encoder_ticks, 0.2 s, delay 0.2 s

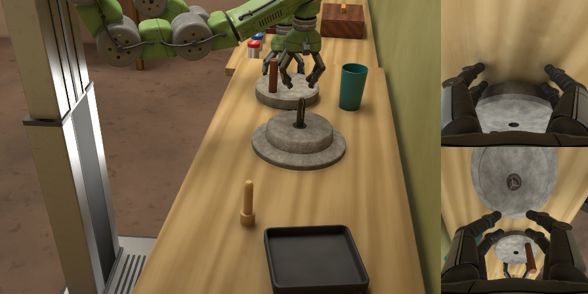R joints -18 22 55 39 119 152 -49, 584 -22 1098, 1 4 -100, -100 -8 -1, 41, tips 18 -29 147, 18 27 147, -18 27 146, -18 -28 146. L joints 19 17 28 61 58 -136 -141, 553 331 952, 1 -12 -99, 100 8 0, 101, tips 18 59 146, 18 -58 147, -18 -58 147, -18 59 147. Torso joints 828. Base. Camera 482 -1227 1646, -8 84 -54, 100 9 -1
1839,2294,2668,2495,3399,3775,1494,41,18,-29,147,18,27,147,-18,27,146,-18,-28,146,2266,2239,2361,2742,2707,500,438,101,18,59,146,18,-58,147,-18,-58,147,-18,59,147,828,0,0,2048

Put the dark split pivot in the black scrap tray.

1879,2269,2753,2429,3363,3785,1431,19,18,-22,145,18,19,145,-18,19,145,-18,-19,144,2266,2241,2355,2747,2707,500,438,102,18,59,146,18,-59,147,-18,-59,146,-18,60,146,828,0,0,2048
